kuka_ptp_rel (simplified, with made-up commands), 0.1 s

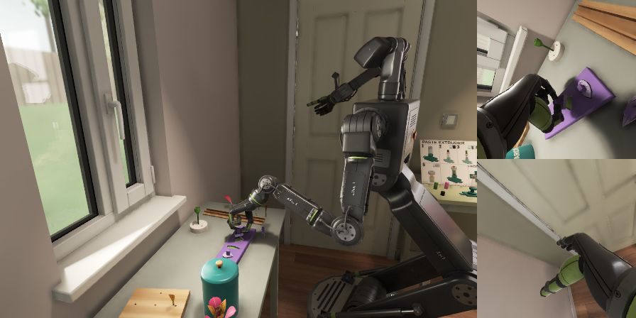R joints -8 139 27 144 -116 77 27, 434 -288 464, 93 14 -35, 5 -97 -25, 96, tips 15 -12 123, 21 106 124, 4 106 125, -13 107 122, -28 104 102. L joints -8 20 11 117 -4 -79 9, 384 426 46, -10 32 -94, -95 -32 -1, 2, tips 18 -34 106, 19 -57 108, 7 -44 65, -10 -41 58, -22 -41 52. Torso joints 359. Base. Camera -188 1086 577, 62 -73 -27, -77 -64 -2

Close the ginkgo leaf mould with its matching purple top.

L: PTP_REL {A1 -0.14, A2 -0.12, A3 -0.06, A4 -0.23, A5 -0.16, A6 0.38, A7 0.10}
L: GRIP(0.0)
